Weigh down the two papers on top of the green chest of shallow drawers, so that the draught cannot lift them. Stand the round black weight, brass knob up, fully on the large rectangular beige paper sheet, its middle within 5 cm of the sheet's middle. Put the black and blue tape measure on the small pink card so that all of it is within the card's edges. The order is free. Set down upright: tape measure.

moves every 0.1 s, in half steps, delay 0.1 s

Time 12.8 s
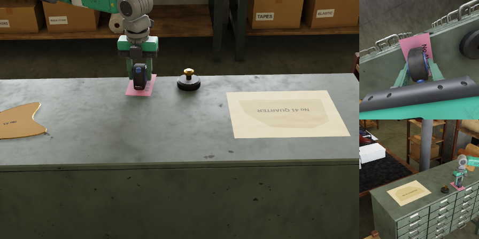C537 R464682538500600500599500490044e390625584

R502478499
R505464496
R509456495501502502540
R519450495507506499540
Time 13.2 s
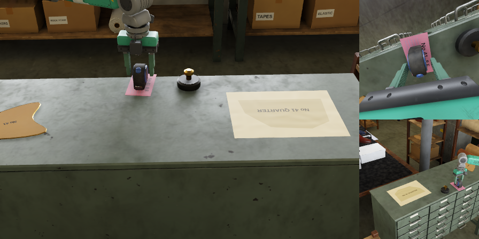C537 R465676538500600500599500489079e392623585

R533448493512514495531e549464503
R546456490518520493500e561458498
R557468486522526492500e569456492
R564482483524528491500e571462482
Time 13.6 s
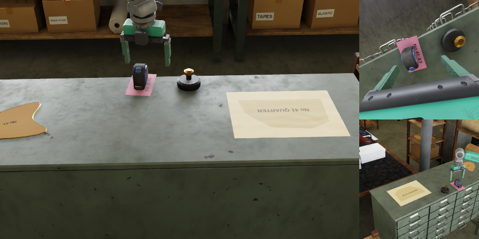C537 R472667537504600509598498479110e400617585

R565492484525528489500e567466477
R565498484525528489500e563468473
R562500484524528491500
R557502486524530491500
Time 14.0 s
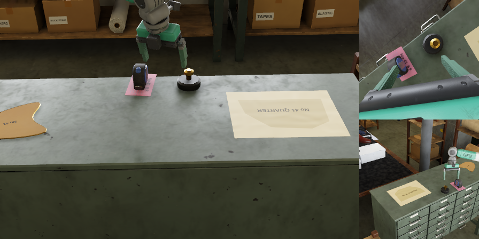C537 R487666533515595526590498457110e417608579

R548506489524528491500
R538510492521524490500
R529510494515518493500
R513510497507510496500
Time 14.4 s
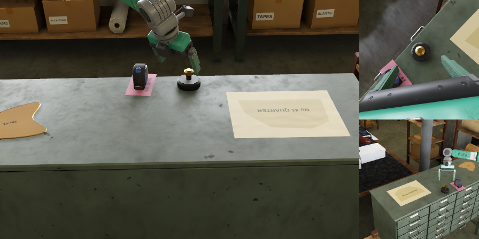C537 R495667531525590536582500442110e424606575

R506510498
hold
R500502500
hold
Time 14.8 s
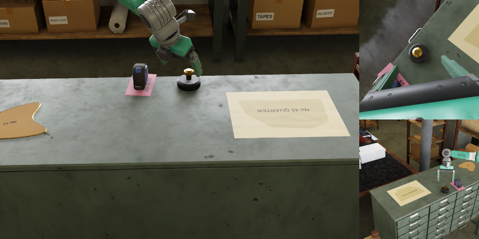C537 R495669531526589537581500441110e424606574

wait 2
R507526512e500502500
R514550522e496510498
R513554525
R510540518
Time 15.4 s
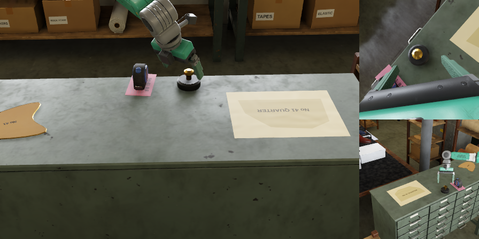C537 R497675534526589537581501441110e423608574

R509532514
R510530512
R509528511
R506526510
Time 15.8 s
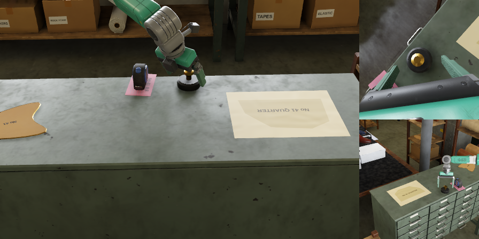C537 R499681536526589537581500441110e423610573

R505516509
R503506503
hold
R500500500500500497460
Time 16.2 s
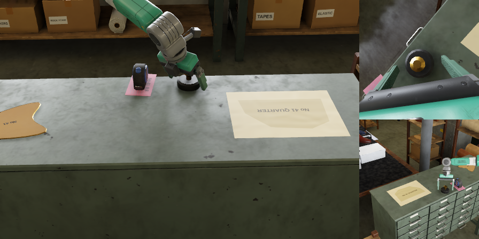C537 R500685538526589537581500441110e422611573

R500500500502500499460
R500500500500500500460
hold
hold
